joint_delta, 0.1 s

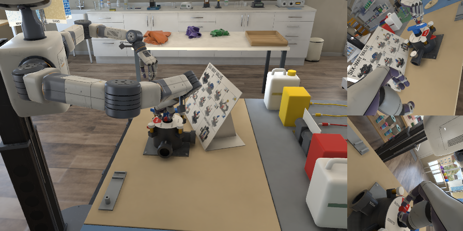R joints 91 39 -101 84 136 -80 -131, 509 -116 989, 13 38 -92, -94 34 0, 3, tips 15 34 124, 17 59 125, 7 45 63, -10 43 56, -22 41 51. L joints 99 77 -102 113 105 -52 -26, 483 291 1024, 0 0 -100, -57 82 0, 35, tips 15 -22 124, 23 -71 125, 7 -72 125, -10 -40 66, -21 -40 59. Torso joints 731. Base. Camera 358 -1137 1552, 16 87 -47, 98 -19 -2

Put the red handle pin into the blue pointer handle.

R489484502486494488481497t503506498i500493498m500500499r500500500l500500500 L500500500500500500501500t500500500i500499501r500500500l500500500
